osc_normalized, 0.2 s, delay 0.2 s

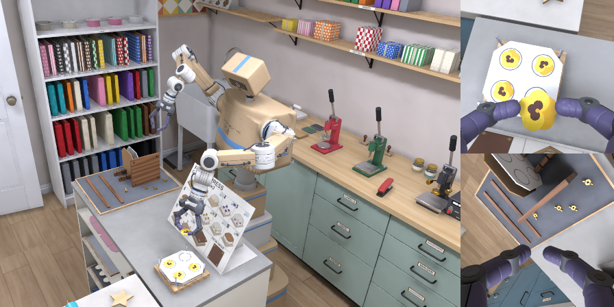R 423 -205 1191, 42 -7 -90, -69 62 -37, 12, tips 0 -15 146, 0 14 146. L 569 387 1021, 44 15 -88, 33 -95 0, 32, tips 0 25 130, 0 -24 131. Base. Camera 1112 1469 2031, -49 -73 -48, -84 54 5

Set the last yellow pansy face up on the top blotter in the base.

[0.000, 0.000, 0.000, 0.000, 0.000, 0.000, 0.80, 0.000, 0.000, 0.000, 0.000, 0.000, 0.000, -0.003, 0.004, -0.208, 0.001, -0.004, 0.008, 0.73, 0.000, 0.000, 0.000, 0.000, 0.000, 0.000, 0.000, 0.000, 0.000]
